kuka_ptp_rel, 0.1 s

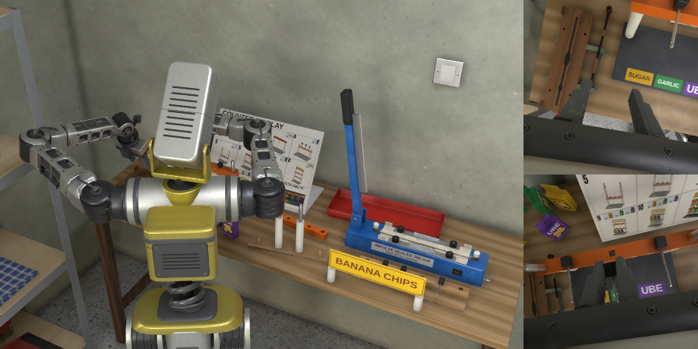R joints 95 1 -89 69 -116 96 96, 560 5 222, 44 -25 -86, -49 -87 0, 15. L joints 108 49 -109 104 -96 63 27, 527 197 195, 41 -11 -91, -48 -87 -11, 50. Torso joints 369. Base. Camera -1276 -154 1294, 84 -3 -54, -4 -100 0

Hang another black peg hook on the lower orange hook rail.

R: PTP_REL {A1 -0.28, A2 -0.06, A3 -0.22, A4 -1.00, A5 -0.24, A6 -0.55, A7 -0.46}
R: GRIP(0.9)
L: PTP_REL {A1 0.00, A2 -0.05, A3 0.00, A4 -0.04, A5 0.01, A6 0.02, A7 0.01}
